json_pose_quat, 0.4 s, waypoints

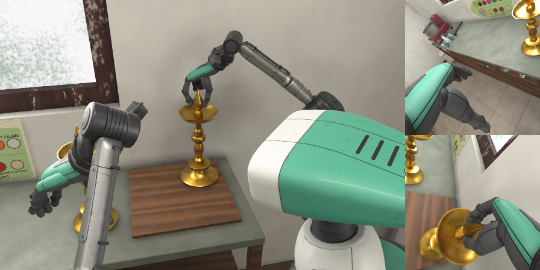R 527 -464 1084, -1 0 -100, 100 1 -1, 28, tips 14 25 124, 24 67 125, 6 69 125, -9 40 58, -21 40 53. L 520 133 1138, 0 0 -100, -100 0 0, 96, tips 15 12 123, 21 -106 124, 4 -106 125, -13 -107 122, -28 -104 102. Base. Camera 143 514 1568, 31 -81 -50, -94 -35 -1
{"right": {"position": [0.527, -0.464, 1.084], "rotation": [0.004, -0.702, -0.712, 0.001], "gripper": 0.028, "thumb": [0.014, 0.025, 0.124], "index": [0.024, 0.067, 0.125], "middle": [0.006, 0.069, 0.125], "ring": [-0.009, 0.040, 0.058], "little": [-0.021, 0.040, 0.053]}, "left": {"position": [0.520, 0.133, 1.138], "rotation": [0.001, -0.707, 0.707, 0.002], "gripper": 0.096, "thumb": [0.015, 0.012, 0.123], "index": [0.021, -0.106, 0.124], "middle": [0.004, -0.106, 0.125], "ring": [-0.013, -0.107, 0.122], "little": [-0.028, -0.104, 0.102]}, "base": [0.000, 0.000, 0.000]}

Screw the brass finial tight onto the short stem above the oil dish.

{"right": {"position": [0.529, -0.464, 1.085], "rotation": [0.001, -0.860, -0.511, 0.003], "gripper": 0.013, "thumb": [0.017, 0.044, 0.119], "index": [0.023, 0.060, 0.123], "middle": [0.005, 0.060, 0.122], "ring": [-0.010, 0.041, 0.057], "little": [-0.021, 0.041, 0.051]}, "left": {"position": [0.520, 0.133, 1.137]}}
